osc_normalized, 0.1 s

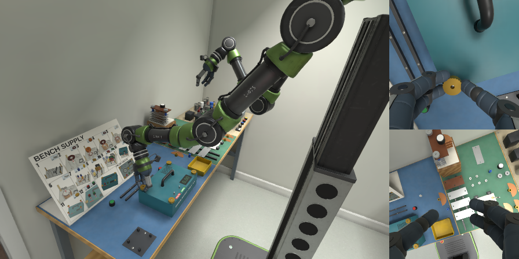R 534 -266 1243, 37 -4 -93, -26 -96 -6, 42, tips 0 -30 145, 12 29 147, -12 29 146. L 536 251 896, 0 -2 -100, -91 41 -1, 15, tips 0 16 145, 12 -14 147, -12 -18 147. Base. Camera 85 817 1556, 35 -82 -46, -90 -43 9

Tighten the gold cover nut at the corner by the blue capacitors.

[0.000, 0.000, 0.000, 0.000, 0.000, 0.000, 0.34, 0.000, 0.000, 0.000, 0.000, 0.000, 0.000, 0.000, 0.000, 0.000, 0.003, 0.004, 0.003, 0.004, -0.001, -0.328, 0.99, 0.000, 0.000, 0.000, 0.000, 0.000, 0.000, 0.000, 0.000, 0.000, 0.000, 0.000, 0.000]
